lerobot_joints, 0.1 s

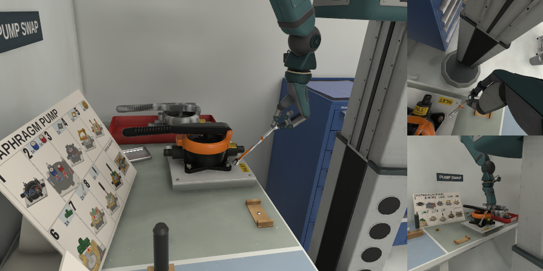R joints -25 72 145 -37 -140, 226 42 194, 58 -15 -80, -77 20 -60, 0, tips 17 42 123, 21 51 124, 6 45 63. Torso joints 982. Base. Camera 455 801 478, -3 -92 -39, -100 2 4
{"j1.pos": -25.4, "j2.pos": 72.1, "j3.pos": 144.9, "j4.pos": -37.1, "j5.pos": -140.1, "grip.pos": 0, "thumb_x.pos": 17.3, "thumb_y.pos": 42.2, "thumb_z.pos": 122.7, "index_x.pos": 21.2, "index_y.pos": 50.8, "index_z.pos": 124.0, "middle_x.pos": 6.4, "middle_y.pos": 45.1, "middle_z.pos": 63.0, "t1.pos": 981.7, "forward.pos": 0.0, "left.pos": 0.0, "turn_left.pos": 0.0}

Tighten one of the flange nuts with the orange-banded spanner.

{"j1.pos": -25.6, "j2.pos": 72.0, "j3.pos": 145.0, "j4.pos": -37.1, "j5.pos": -139.9, "grip.pos": 0, "thumb_x.pos": 23.8, "thumb_y.pos": 54.9, "thumb_z.pos": 117.5, "index_x.pos": 19.8, "index_y.pos": 36.1, "index_z.pos": 116.9, "middle_x.pos": 6.4, "middle_y.pos": 45.1, "middle_z.pos": 63.0, "t1.pos": 981.8, "forward.pos": 0.0, "left.pos": 0.0, "turn_left.pos": 0.0}
